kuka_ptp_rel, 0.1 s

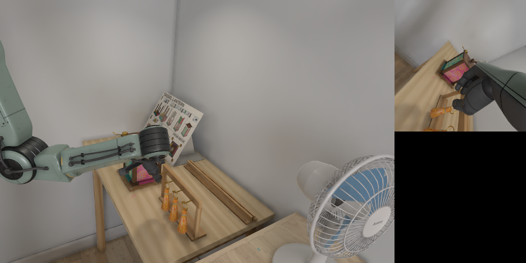R joints 23 8 103 54 -109 -104, 518 -2 185, 33 19 -92, -10 98 16, 24, tips 20 35 149, 31 78 150, 8 78 150, -13 49 80. Torso joints 779. Base. Camera 340 -715 660, 37 84 -39, 93 -36 10

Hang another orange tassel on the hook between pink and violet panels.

PTP_REL {A1 -0.04, A2 -0.15, A3 -1.42, A4 -0.42, A5 0.96, A6 -1.29}
GRIP(23.9)
